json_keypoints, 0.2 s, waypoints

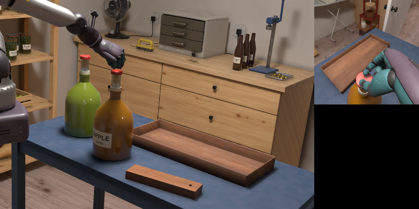R 625 250 1166, 43 37 -82, 65 -76 0, 3, tips 15 34 124, 16 60 125, 7 43 69, -10 41 61, -21 40 55. Camera -357 -1264 1589, 59 75 -30, 80 -60 8
{"arm": {"points": [572.7, 206.5, 1264.6, 617.5, 259.1, 1165.8, 632.2, 241.7, 1165.9], "thumb": [15.2, 33.9, 123.8], "index": [15.6, 60.3, 125.1], "middle": [6.6, 43.2, 68.9], "ring": [-9.9, 40.7, 61.1], "little": [-21.2, 39.7, 55.2]}}

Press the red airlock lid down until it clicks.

{"arm": {"points": [573.3, 205.7, 1265.7, 617.1, 259.2, 1166.8, 633.3, 240.1, 1166.8], "thumb": [14.5, 32.3, 124.2], "index": [15.4, 61.6, 125.4], "middle": [6.6, 43.2, 71.8], "ring": [-10.0, 40.7, 63.9], "little": [-21.2, 39.7, 57.2]}}
